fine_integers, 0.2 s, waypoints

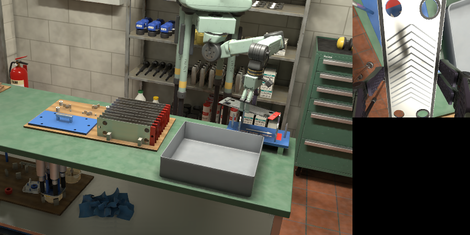R 778 50 170, 0 -1 -100, 75 -66 0, 89. Base. Camera 2413 -536 870, -90 14 -42, 13 99 7
77791,4998,17011,28621,12861,-85,8934,0,0,0

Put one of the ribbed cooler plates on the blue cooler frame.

79907,9918,15007,26343,17038,-29,7975,22,44,1
